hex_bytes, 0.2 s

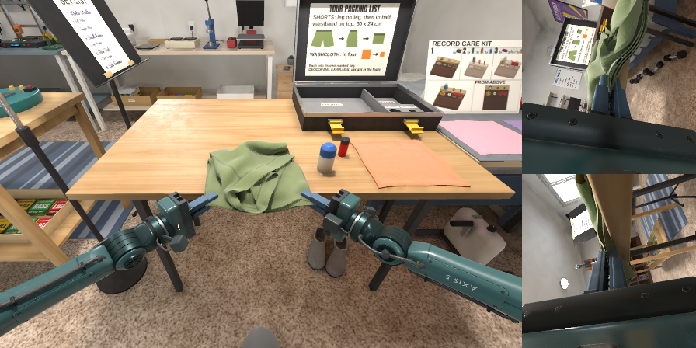R 114 398 418, -71 3 70, -1 100 -5, 4. L -121 399 411, 70 2 71, 1 100 -4, 4. Base. Head 0 38. Camera 1187, 0 62 79, 100 0 0

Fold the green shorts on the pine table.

7E873081573E8038C8FFF7FA73A809722815748FFF800800800800800
